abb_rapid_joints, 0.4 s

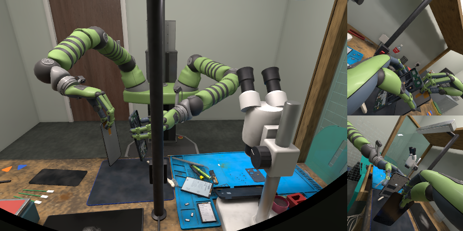R joints 0 58 -18 50 -117 -65 80, 854 -180 160, 20 38 -90, 40 81 43, 0, tips 14 35 146, 22 48 143, 6 50 142. L joints 24 84 66 72 -15 -2 5, 851 -89 153, 12 -98 -19, -99 -11 -7, 79, tips 14 4 146, 23 -90 144, 6 -90 144. Torso joints 358. Camera 1431 -1 440, -92 6 -39, 6 100 1
T_ROB_R: MoveAbsJ [-0.3,57.7,-18.2,49.7,-116.8,-64.8,79.8], vmax, fine, tool0;
T_ROB_R: g_MoveTo 0.0;
T_ROB_R: Set_thumb [14.2,35.3,146.1];
T_ROB_R: Set_index [22.0,47.9,142.9];
T_ROB_R: Set_middle [5.6,50.2,142.3];
T_ROB_L: MoveAbsJ [24.3,83.9,65.6,72.3,-14.8,-1.5,4.9], vmax, fine, tool0;
T_ROB_L: g_MoveTo 79.5;
T_ROB_L: Set_thumb [14.1,4.2,145.5];
T_ROB_L: Set_index [23.0,-90.0,144.1];
T_ROB_L: Set_middle [6.0,-90.5,144.2];
Set_torso [357.9];

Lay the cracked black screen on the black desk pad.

T_ROB_R: MoveAbsJ [2.6,49.9,-9.4,68.0,-105.3,-49.0,63.0], vmax, fine, tool0;
T_ROB_R: Set_thumb [17.0,56.2,143.7];
T_ROB_R: Set_index [19.5,34.2,135.9];
T_ROB_R: Set_middle [5.3,43.3,138.4];
T_ROB_L: MoveAbsJ [28.8,67.3,56.5,81.8,-10.9,-0.6,8.1], vmax, fine, tool0;
T_ROB_L: g_MoveTo 64.4;
T_ROB_L: Set_thumb [16.1,-12.8,148.6];
T_ROB_L: Set_index [21.9,-72.0,142.1];
T_ROB_L: Set_middle [5.9,-80.4,142.0];
